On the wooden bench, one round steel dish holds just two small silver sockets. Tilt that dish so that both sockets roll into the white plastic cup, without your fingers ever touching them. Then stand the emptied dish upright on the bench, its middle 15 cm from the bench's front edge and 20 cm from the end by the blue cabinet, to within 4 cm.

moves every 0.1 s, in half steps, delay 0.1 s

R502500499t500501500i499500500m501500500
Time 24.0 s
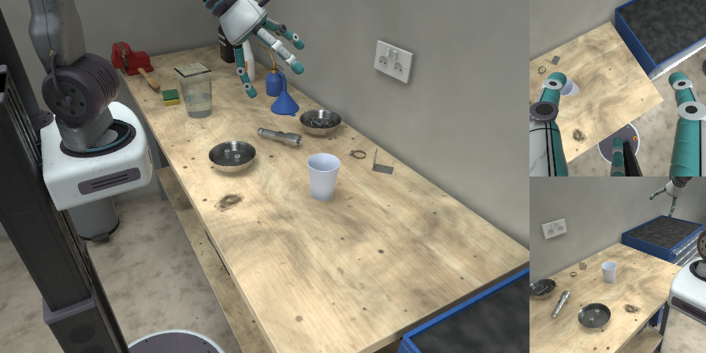C536 R503564411562578494453530417119t500431623i559534623m441534623e415500420

R502506504500498500500t500512500i490494500m510494500
R505516513500496500500
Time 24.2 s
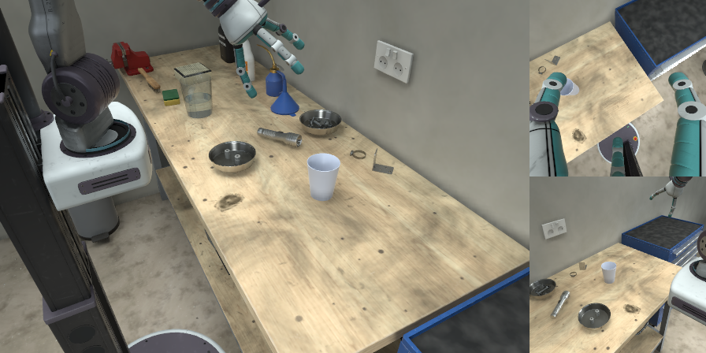C536 R503564412562578494453530417119t500432623i559534623m441534623e415500420

R508536531502492499500t500511500i491495500m509495500
R510558550502486499500t500507499i491495499m509495499
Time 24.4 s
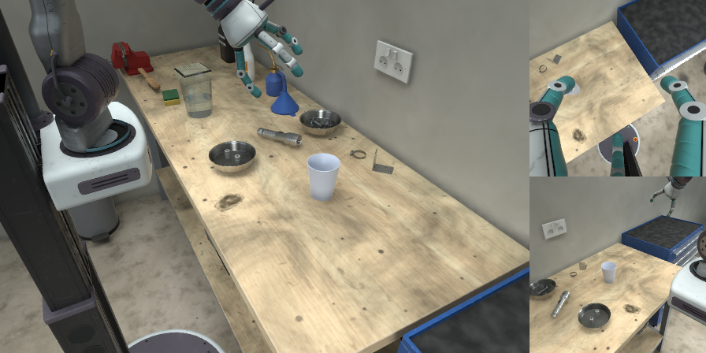C536 R503567414562578495455530416103t500442624i550529624m450529624e416500420

R510576567502480499500t500506500i491495500m509495500
R509590581502476499500t500505500i491495500m509495500
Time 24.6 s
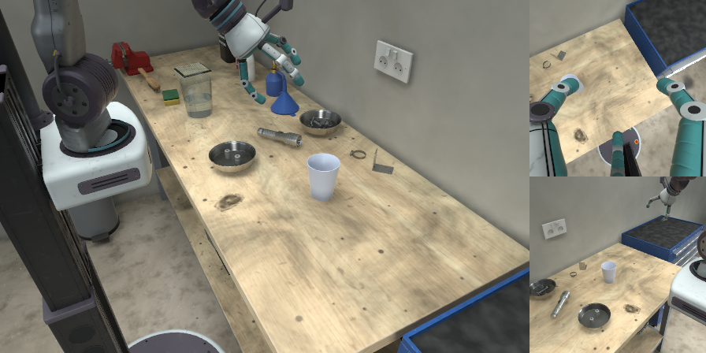C536 R504574420563578499460531414094t500446623i546527623m454527623e419500420

R503596587502474499500t500505500i490494500m510494500
R498596591504474498500t500506500i490494500m510494500
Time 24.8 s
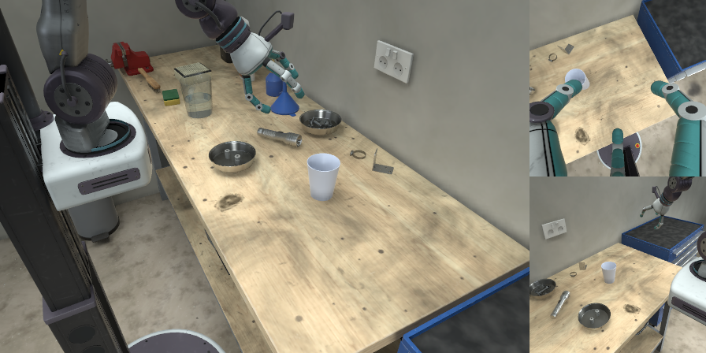C536 R505584428563578505469531410084t500449623i541524623m459524623e425501421

R493596594504476498500t500508500i490494500m510494500
R488596591504474500500t500508500i490494500m510494500
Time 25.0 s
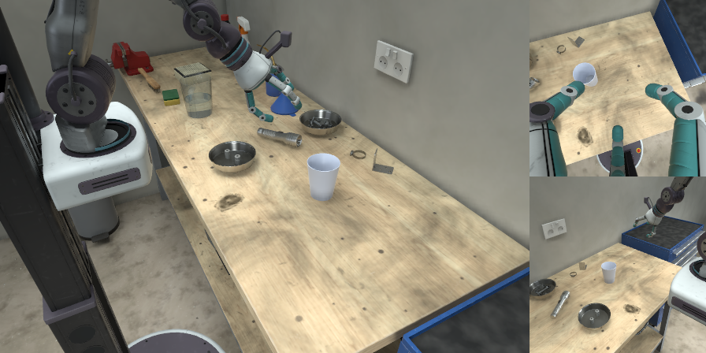C536 R504594438562577512477532408072t500453623i535520623m465520623e434503424

R483596591503474501500t500508500i490494500m510494500
R479596591504474500500t500508500i491495500m509495500
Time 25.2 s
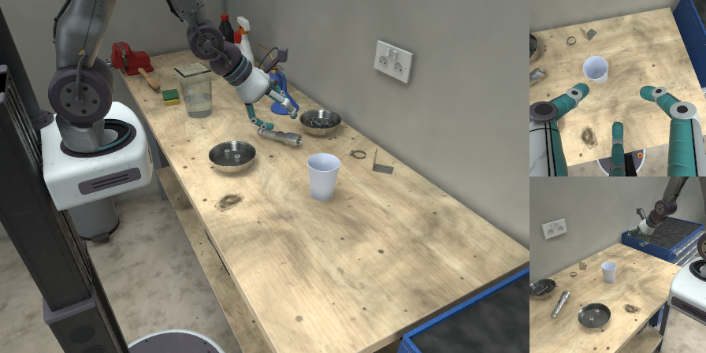C536 R503602445561577516484533407064t500457623i531518623m469518623e444507429

R472596589504474498500t500512500i495497500m505497500
R467596589504474498500t500512500i496498500m504498500
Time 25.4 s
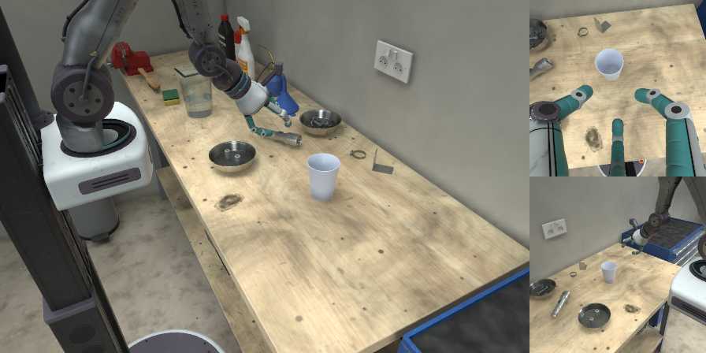C536 R501612454559577523492533406052t500461623i526515623m474515623e453513436

R462594587504474500500t500504499i497499499m503499499
R459594584504476500500t500507498i488493496m512493496
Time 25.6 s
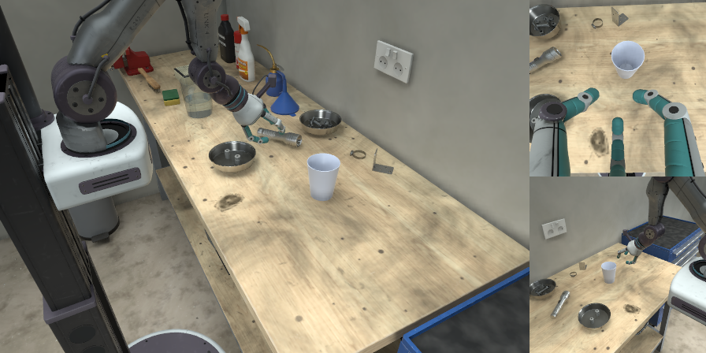C536 R497625466557577530504535406042t500470623i523513623m477513623e461522444

R453594582504476500500t500502500i499499500m501499500
R450594579503474501500t500509498i492495497m508495497
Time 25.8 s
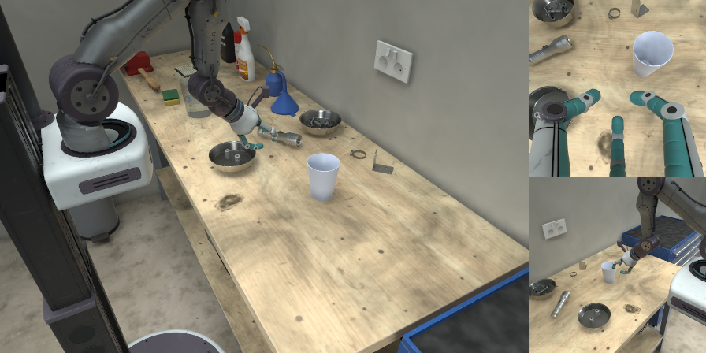C536 R493636475553576536512536407033t500472622i518510622m482510622e465532453

R447590571503476501500t500502501i505503502m495503502
R448582564504478500500
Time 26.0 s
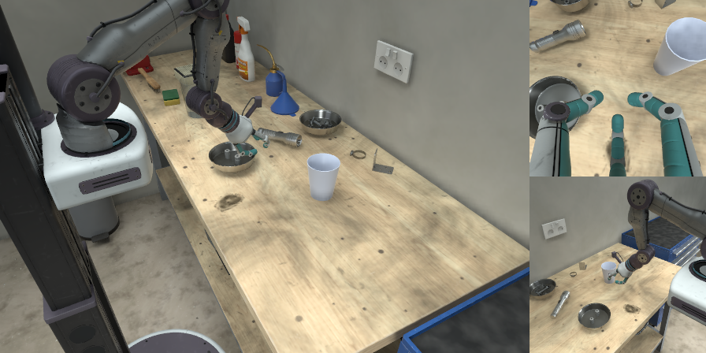C536 R488646483550576541520536409028t500476622i517510622m484510622e466543462

R453570554503480501500
R460556540503484501500
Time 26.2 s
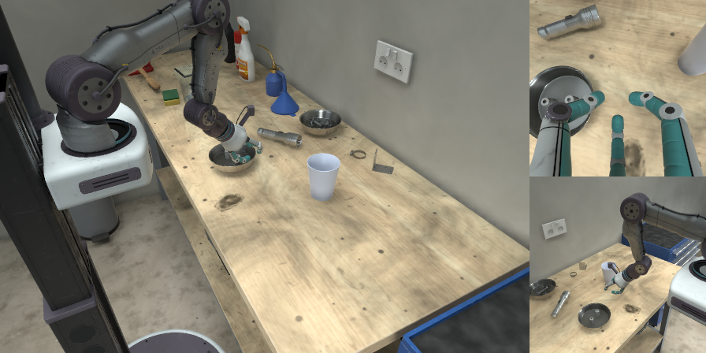C536 R482654490546576546527537411034t500475623i520512623m480512623e465553469

R470538527503490501500
R481524516503492501500
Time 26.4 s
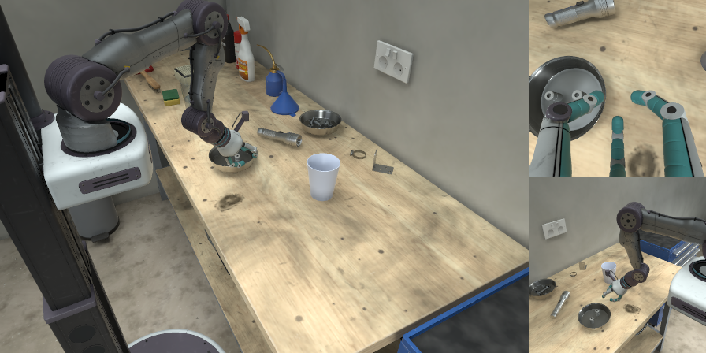C536 R479660494544576549532538413036t500475623i521512623m479512623e463560474

R490512508
R496504502
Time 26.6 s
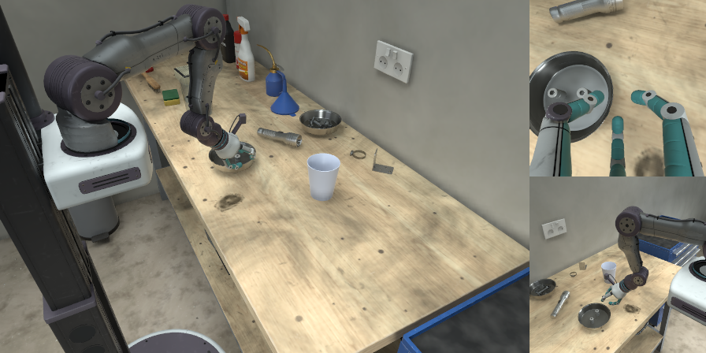C536 R477662496542576550533538414037t500475623i522512623m478512623e461563476

hold
hold
R501498497500500500500
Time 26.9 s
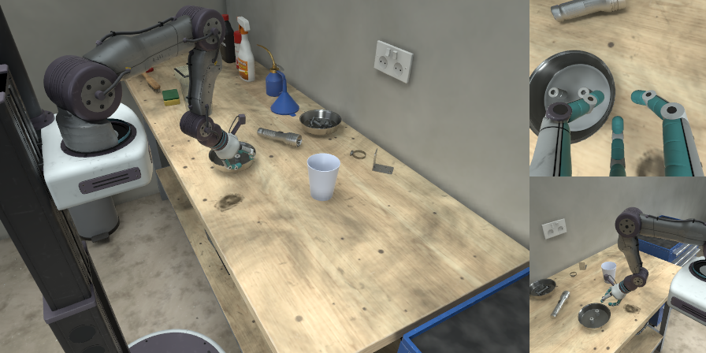C536 R477663496542576550534538414037t500475623i522512623m478512623e461564476

hold
R500500496t500505500i495497500m505497500
R496508495500498500500
R493520499t500505500
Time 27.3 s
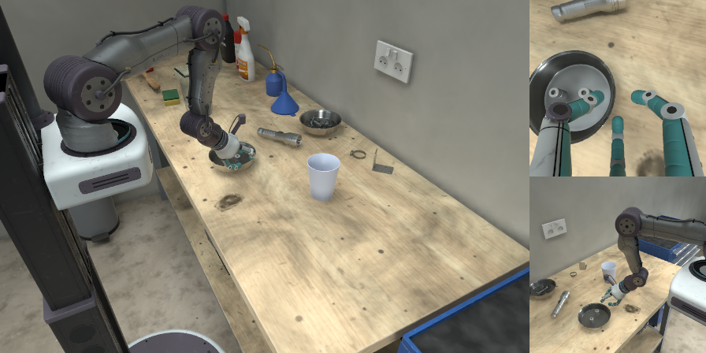C536 R477663496542576550534538414035t500476623i521512624m479512624e461564476

R492532501500496500500t500505500i495497500m505497500
R491538506t500505500i495497500m505497500
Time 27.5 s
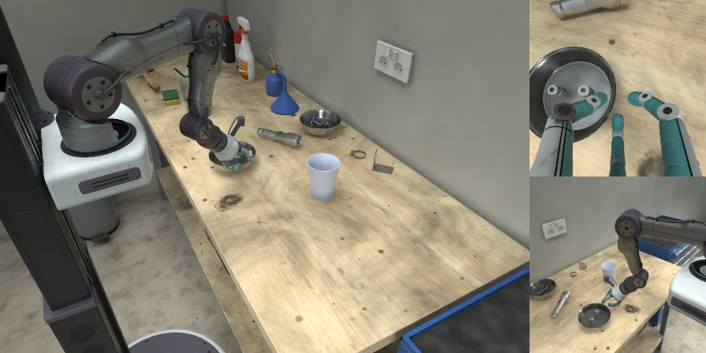C536 R476665496542576550534538414027t500480623i518510624m483510624e460566477

R492536507500496500500t500505500i495497500m505497500
R493530509500496500500t500505500i495497500m505497500
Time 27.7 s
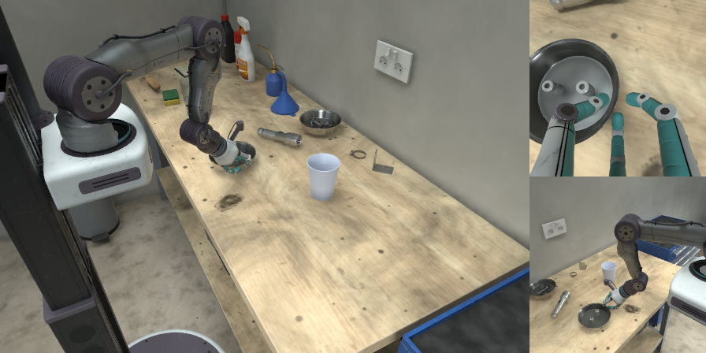C536 R475669497541576551536538415022t500482623i515509624m485509624e460570478

R496522506t500505500i495497500m505497500
R498512501t500505500i495497500m505497500
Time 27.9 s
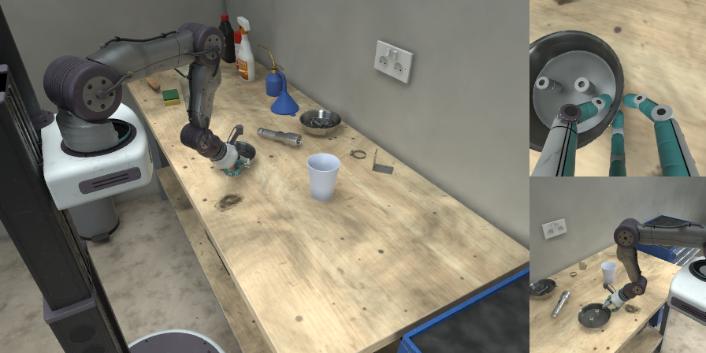C536 R474673498540576551537538415016t500485623i512507624m488507624e459574479

R499504498t500505500i494497499m500500499
Rt500505500i494497499
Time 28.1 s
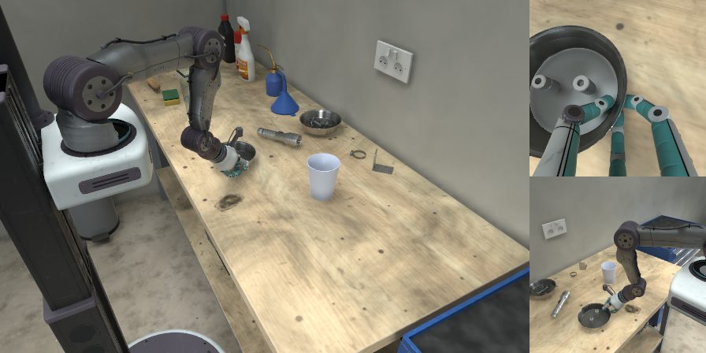C536 R474674499540576551537538415010t500488623i510506624m490506624e459575479

Rt500500499i495497499
Rt500502499i498499499m503498499
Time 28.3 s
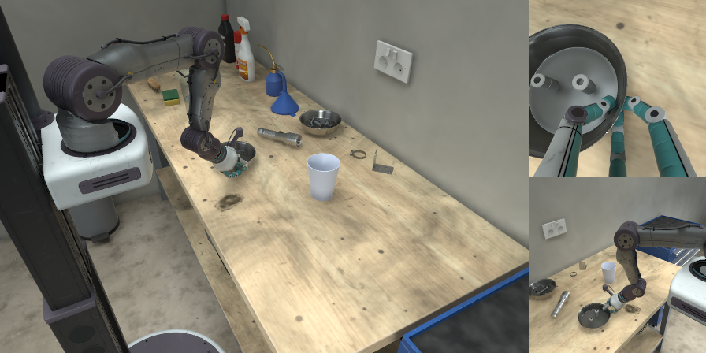C536 R474674499540576552537538415006t500490624i507504623m490506623e459576479

Rt500513493i486492490m516491491
Rt500522486i476486478m527485480
